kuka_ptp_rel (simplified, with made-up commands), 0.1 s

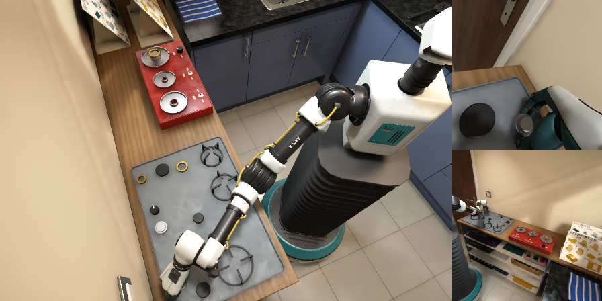R joints 38 33 52 23 -58 5, 566 -569 936, -1 0 -100, 91 -41 -1, 32, tips 15 23 124, 24 69 125, 7 70 125, -10 40 59, -21 40 54. Torso joints 442. Base. Camera 588 -404 1975, -48 -9 -87, -18 98 0

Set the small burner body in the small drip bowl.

PTP_REL {A1 -0.12, A2 0.50, A3 1.82, A4 0.17, A5 -1.67, A6 0.52}
GRIP(16.9)
